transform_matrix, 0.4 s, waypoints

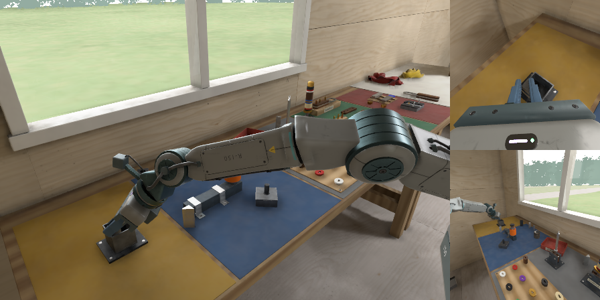R 846 334 927, 64 33 -69, 42 -91 -3, 15. Base. Camera 374 655 1381, 44 -77 -46, -88 -48 -2
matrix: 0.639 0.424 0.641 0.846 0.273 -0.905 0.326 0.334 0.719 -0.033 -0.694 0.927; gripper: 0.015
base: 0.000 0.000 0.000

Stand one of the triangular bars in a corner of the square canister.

matrix: 0.643 0.424 0.638 0.846 0.269 -0.905 0.330 0.334 0.717 -0.041 -0.696 0.927; gripper: 0.028
base: 0.000 0.000 0.001
